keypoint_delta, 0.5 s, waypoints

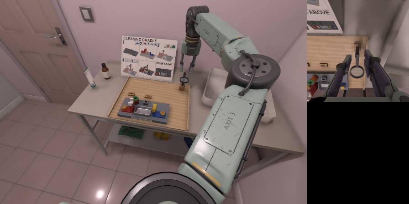R 176 409 618, 0 100 1, 98 0 -19, 34. Camera 567, 0 74 67, 100 0 0

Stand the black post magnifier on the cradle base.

R498537499500500502500500501
